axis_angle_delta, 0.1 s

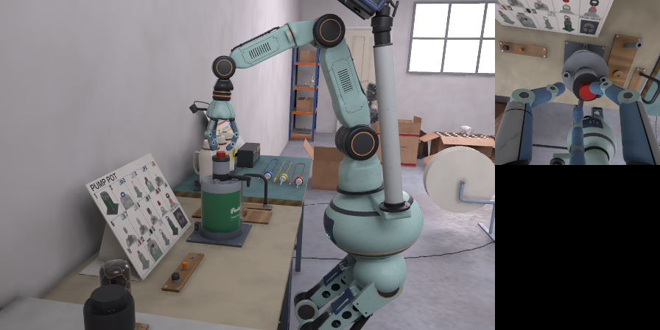R 431 63 320, 5 2 -100, -54 -84 -4, 45, tips 0 -30 146, 26 15 146, -27 16 146. Base. Camera 319 1403 582, 1 -97 -24, -100 -2 2

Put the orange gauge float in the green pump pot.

position: 0.9 2.9 0.8; rotation: 0.07 -0.58 0.81 12.9; gripper: 3.2; thumb: 0.0 0.6 0.0; index: -0.5 -0.3 0.0; middle: 0.7 -0.4 0.0
base: 0.0 0.0 0.0
